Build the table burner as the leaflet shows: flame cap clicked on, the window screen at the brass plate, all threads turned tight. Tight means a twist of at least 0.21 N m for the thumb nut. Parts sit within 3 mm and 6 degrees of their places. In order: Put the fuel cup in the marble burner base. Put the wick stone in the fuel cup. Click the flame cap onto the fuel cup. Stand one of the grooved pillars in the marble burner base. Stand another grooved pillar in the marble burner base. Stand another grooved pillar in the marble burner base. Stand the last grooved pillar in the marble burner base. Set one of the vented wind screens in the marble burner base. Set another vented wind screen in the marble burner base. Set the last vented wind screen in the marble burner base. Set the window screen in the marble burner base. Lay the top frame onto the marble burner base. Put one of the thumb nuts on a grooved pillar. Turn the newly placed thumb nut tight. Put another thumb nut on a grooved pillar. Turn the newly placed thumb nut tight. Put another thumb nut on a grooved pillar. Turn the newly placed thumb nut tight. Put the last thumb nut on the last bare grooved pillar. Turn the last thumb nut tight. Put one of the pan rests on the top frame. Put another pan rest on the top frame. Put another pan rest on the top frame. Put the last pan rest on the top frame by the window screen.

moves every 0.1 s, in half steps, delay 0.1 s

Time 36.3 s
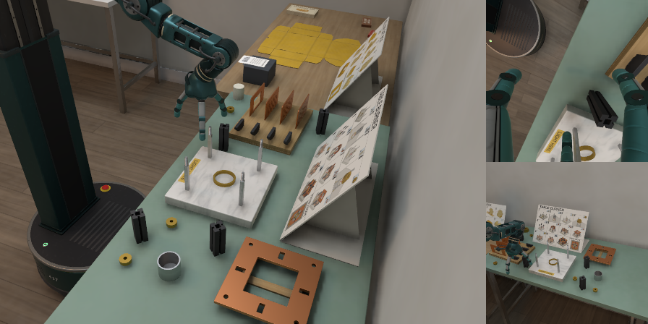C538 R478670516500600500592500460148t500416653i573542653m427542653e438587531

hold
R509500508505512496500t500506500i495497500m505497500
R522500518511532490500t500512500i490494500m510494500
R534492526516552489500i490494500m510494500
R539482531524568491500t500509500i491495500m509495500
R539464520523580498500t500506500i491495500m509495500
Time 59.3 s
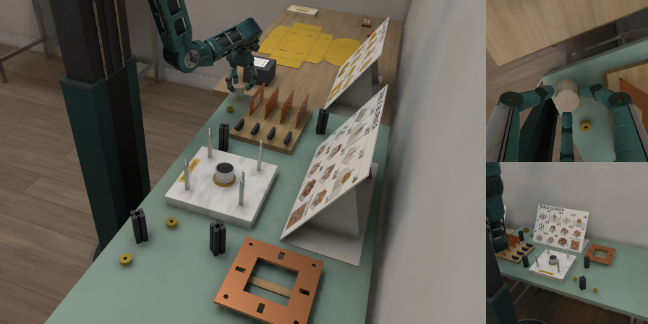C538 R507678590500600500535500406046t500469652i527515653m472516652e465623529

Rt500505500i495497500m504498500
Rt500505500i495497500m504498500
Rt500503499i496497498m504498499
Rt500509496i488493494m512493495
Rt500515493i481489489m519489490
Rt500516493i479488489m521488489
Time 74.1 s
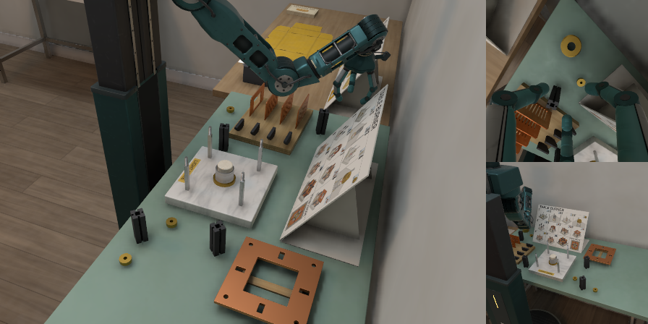C538 R595653533500600500483500401064t500460652i535520653m465520653e535628511

R500532500e503538499
R500520500e504530500
hold
hold
hold
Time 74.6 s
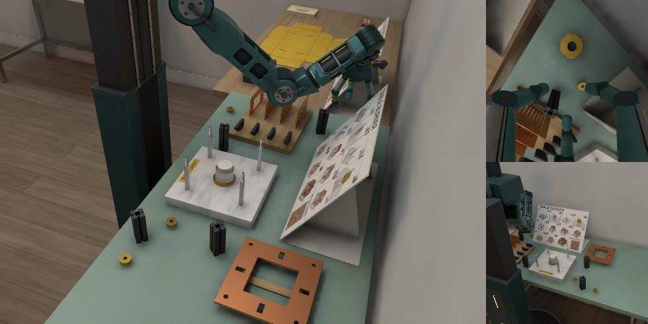C538 R595658533500600500483500401064t500460652i535520653m465520653e536636511

hold
hold
R521500504
R546502510
R570528515
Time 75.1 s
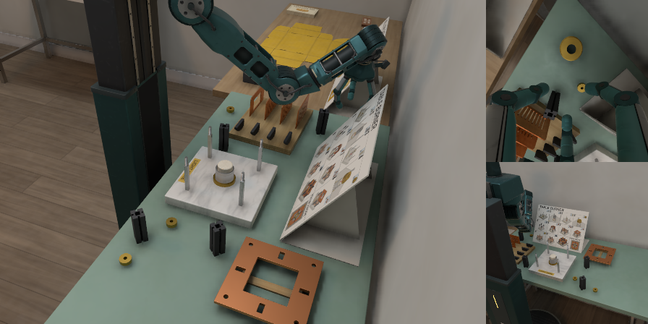C538 R596658534500600500483500401064t500460652i535520653m465520653e537635512

R581558517
R569570514
R548566511
R525554506
R508540503
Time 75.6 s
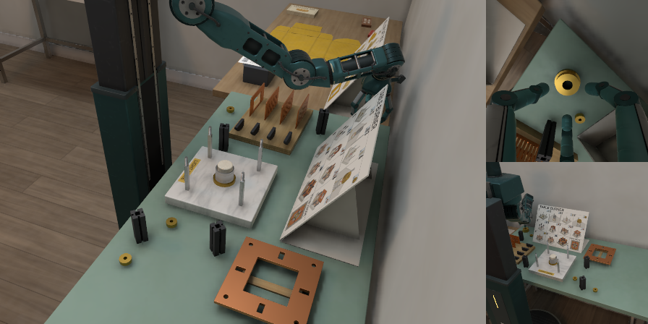C538 R613672537498600500483499401064t500460652i535520653m465520653e546623514

R500522500
R500510500
hold
R500500500
R500500500
R500508500
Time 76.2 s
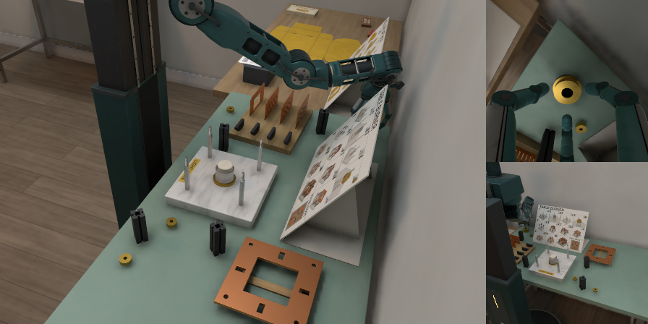C538 R614677538500600500483500401064t500460652i535520653m465520653e546623514

R500516500
R500522500
R500526500
R500524500
R500518500
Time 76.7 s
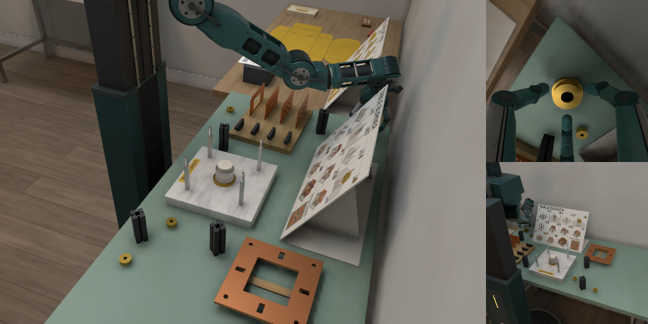C538 R614682538500600500483500401064t500460652i535520653m465520653e546623514

R500510500
hold
hold
Rt500503500i497498500m503498500
Rt500505500i495497500m505497500
hold
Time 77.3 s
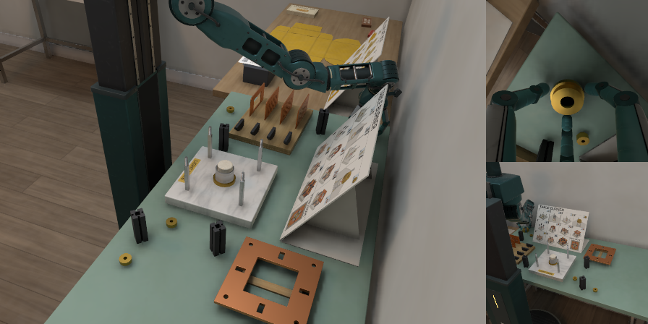C538 R614684538500600500483500401063t500460652i535520653m466520653e546623514

Rt500505500i495497500m505497500
Rt500505500i495497500m505497500
Rt500505500i495497500m505497500
Rt500505500i495497500m505497500
Rt500501500i498499499m502499499
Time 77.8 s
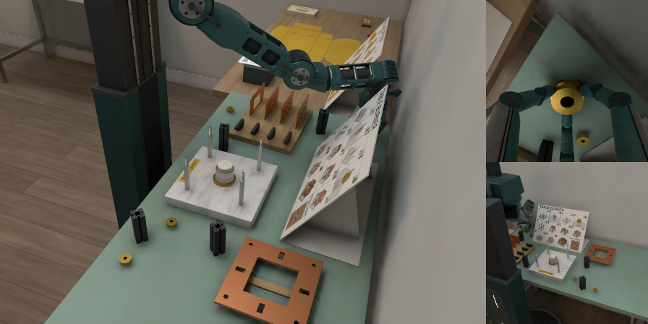C538 R614684538500600500483500401047t500468653i528516653m473516653e546623514

Rt500510496i485492494m514492494
Rt500520491i473485486m526485486
Rt500527487i466480479m534481479
Rt500526488m533481481
R500496500i467481480m532482481
R497482501
R494462499
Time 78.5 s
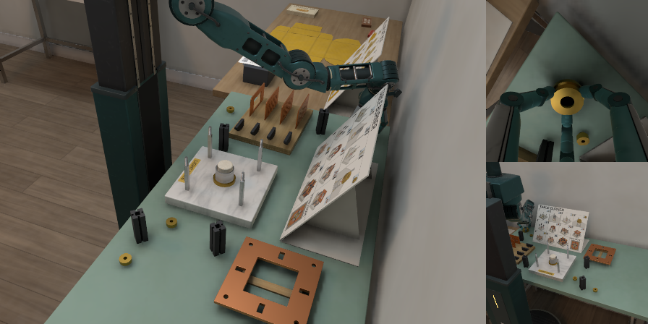C538 R614684538500600500483500401042t500470652i526515652m475515652e546623514

R482446496
R465434492
R446428488
R437428487
R437436487
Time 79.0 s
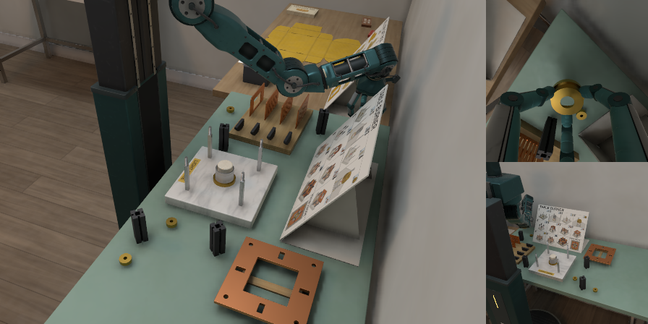C538 R607670536500600500483500401042t500470652i526515652m475515652e541630513

R446450488
R461478490
R477502495
R489508498
hold
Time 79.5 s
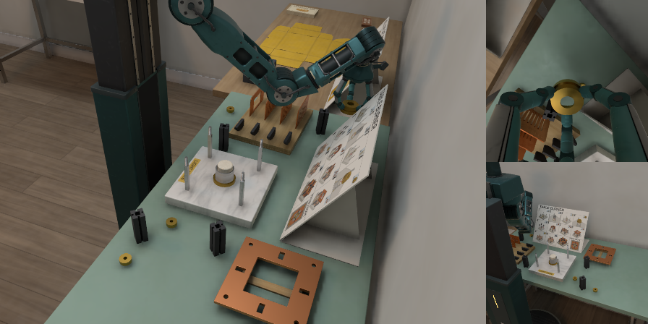C538 R595660533500600500483500401042t500470652i526515652m475515652e535636511

hold
R500496500
R500486500e500488500
R500474500e498474499
R500462500e498462499
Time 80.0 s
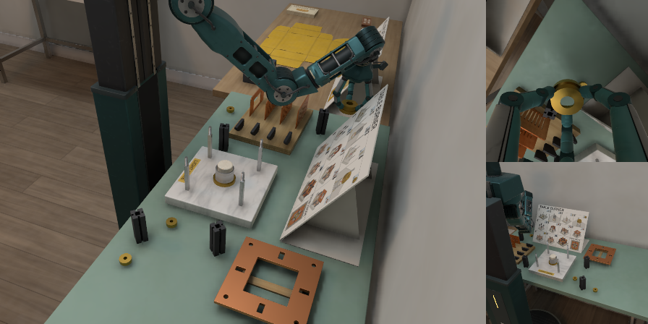C538 R595659533500600500483500401042t500470652i526515652m475515652e535636511

R498452499e500458500
R498448499e503456499
R500452500e502458501
R500458500e500460500
R500458500e500460500
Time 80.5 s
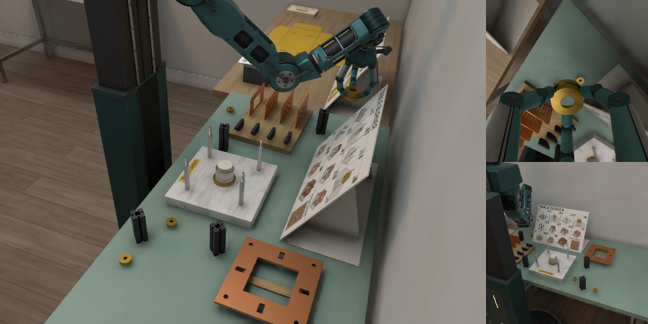C538 R595646533500600500483500401042t500470652i526515652m475515652e536625511

R500460500e500460500
R500460500e500460500
R500460500e500460500
R500460500e500460500
R500462500e498462499
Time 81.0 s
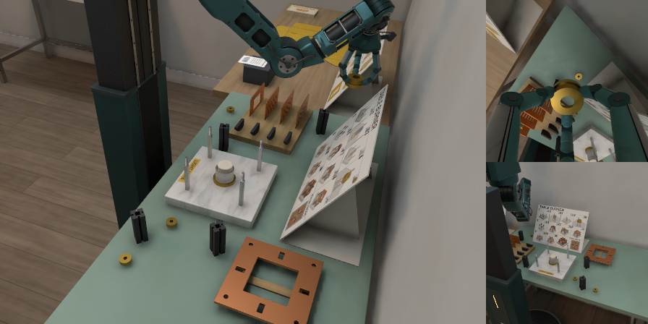C538 R595635533500600500483500401042t500470652i526515652m475515652e536614512

R500462500e498462499
R500460500e500460500
R500458500e500460500
R500464500e497462501
R498476499e494468499
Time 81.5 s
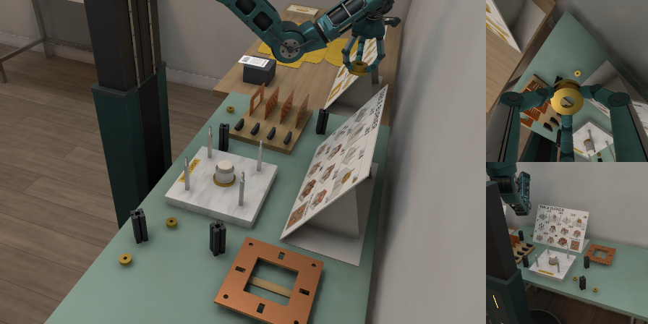C538 R595625533500600500483500401042t500470652i526515652m475515652e536603512

R498490499
hold
hold
hold
hold
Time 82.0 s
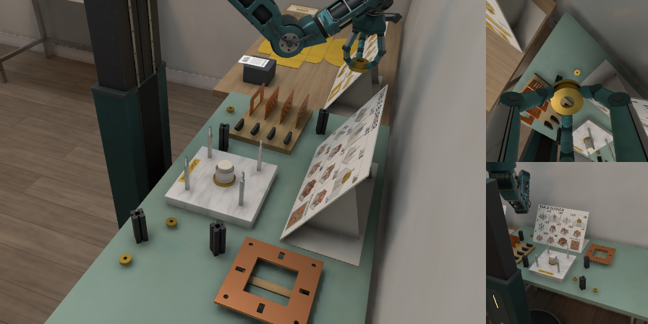C538 R595623533500600500483500401042t500470652i526515652m475515652e535599511

hold
Ri467480480m532483482 B494500500
B484500500
B472500500
B461500500
B451500500
